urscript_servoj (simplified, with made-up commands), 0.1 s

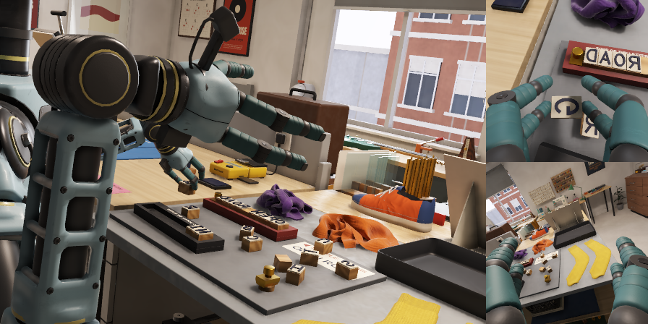R joints 21 35 48 143 -92 92 -65, 383 -293 398, 85 51 -12, 44 -82 -37, 112, tips 19 -66 131, 19 66 131, -19 66 131, -19 -66 131. L joints -23 46 42 120 29 -79 124, 416 593 109, 53 49 -69, 67 -74 -2, 32, tips 19 24 131, 19 -24 131, -19 -27 131, -19 26 132. Torso joints 684. Base. Camera 232 -885 458, 21 96 -19, 97 -19 13
right: servoj([0.3654, 0.6082, 0.8427, 2.4961, -1.6049, 1.6027, -1.1343])
right: rq_move(0)
right: set_thumb([0.019, -0.066, 0.131])
right: set_index([0.019, 0.066, 0.131])
right: set_middle([-0.019, 0.066, 0.131])
right: set_ring([-0.019, -0.066, 0.131])
left: servoj([-0.3966, 0.7962, 0.7251, 2.0879, 0.5053, -1.3819, 2.1648])
left: rq_move(181)
left: set_thumb([0.019, 0.024, 0.131])
left: set_index([0.019, -0.024, 0.131])
left: set_middle([-0.019, -0.027, 0.131])
left: set_ring([-0.019, 0.026, 0.132])
set_torso([0.684])
set_base([0.000, 0.000, 0.0000])

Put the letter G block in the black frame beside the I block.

right: servoj([0.3646, 0.6077, 0.8422, 2.4961, -1.6059, 1.6024, -1.1348])
left: servoj([-0.5202, 0.7432, 0.8783, 2.1142, 0.8407, -1.2349, 1.7228])
left: set_index([0.019, -0.025, 0.131])
left: set_middle([-0.019, -0.022, 0.130])
left: set_ring([-0.019, 0.021, 0.131])
set_base([0.000, 0.000, 0.0001])
